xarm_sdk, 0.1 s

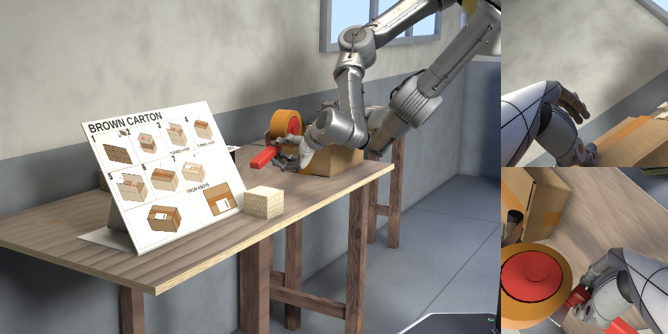R 649 -16 120, 82 -57 0, -21 -31 -93, 16, tips 16 33 134, 25 67 135, 6 65 134, -11 64 130. L 458 -326 139, 58 -57 -58, -42 40 -81, 42, tips 14 -24 131, 25 -82 135, 7 -82 135, -12 -83 131. Base. Camera 735 1703 485, -1 -97 -24, -100 1 0
right.set_servo_cartesian([648.5, -15.8, 119.9, -90.1, -22.0, -124.4])
right.set_gripper_position(133)
right.move_thumb(15.7, 33.4, 134.0)
right.move_index(24.9, 66.8, 135.3)
right.move_middle(6.2, 64.7, 134.4)
right.move_ring(-10.6, 64.0, 130.5)
left.set_servo_cartesian([458.0, -326.1, 138.6, -125.4, -0.3, -134.7])
left.set_gripper_position(342)
left.move_thumb(14.5, -23.9, 131.1)
left.move_index(24.6, -81.8, 135.1)
left.move_middle(6.9, -82.0, 135.5)
left.move_ring(-11.5, -82.5, 131.3)
base.move(0.0, 0.0, 0.0)

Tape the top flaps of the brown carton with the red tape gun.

right.set_servo_cartesian([648.7, -15.8, 120.4, -90.0, -22.4, -124.4])
right.set_gripper_position(10)
right.move_thumb(10.8, 58.4, 125.0)
right.move_index(23.5, 51.1, 129.4)
right.move_middle(5.2, 50.6, 127.4)
right.move_ring(-10.6, 61.9, 129.4)
left.set_servo_cartesian([458.2, -324.1, 132.9, -124.9, -0.1, -134.7])
left.set_gripper_position(479)
left.move_thumb(12.1, -7.6, 131.3)
left.move_index(24.5, -81.9, 135.5)
left.move_middle(6.9, -81.7, 135.4)
